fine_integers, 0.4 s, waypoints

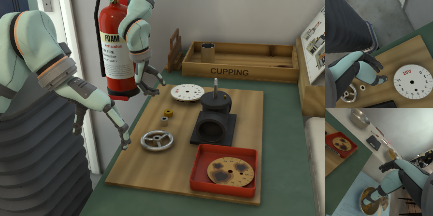R 427 -177 237, 0 0 -100, 100 0 0, 81, tips 13 -10 103, 18 89 104, 3 90 105. L 328 305 77, 64 34 -69, 60 32 73, 19, tips 13 -24 105, 18 -55 105, 4 -55 105. Base. Camera 742 -618 599, -35 79 -51, 92 38 -5
42697,-17731,23653,-22207,-22210,23,8060,1260,-1032,10330,1784,8896,10429,338,8961,10529,32841,30503,7686,13158,21963,9462,1863,1259,-2361,10459,1768,-5481,10517,360,-5486,10493,0,0,0

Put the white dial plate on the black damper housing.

42763,-17740,23623,-22213,-22205,37,8060,1259,-1031,10331,1784,8896,10429,337,8961,10529,32111,33686,4305,13140,21997,9556,1887,1287,-2310,10407,1792,-5516,10496,360,-5479,10496,-4,4,1
